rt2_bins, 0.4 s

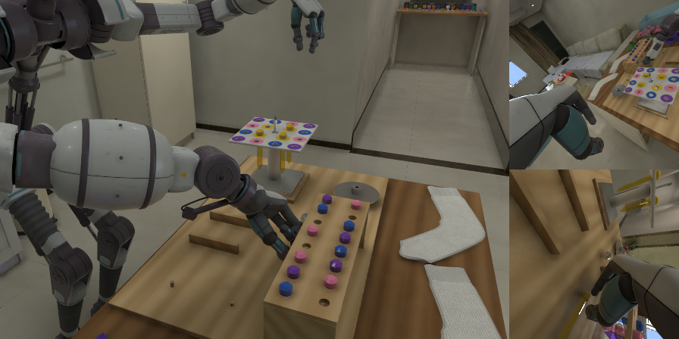R 882 -135 51, 68 -12 -72, -1 98 -18, 10, tips 22 37 153, 24 79 155, 9 54 93. L 672 483 346, 1 0 -100, -91 42 -1, 17, tips 22 -32 153, 23 -85 155, 9 -54 93. Base. Camera 1095 -751 571, -39 80 -45, 90 44 -1

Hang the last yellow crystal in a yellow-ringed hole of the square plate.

0 138 126 117 127 126 128 240 128 130 129 128 126 129 128 128 128 128 128 128 128 128 128 219 128 128 128 128 128 128 128 128 128 128 128 128
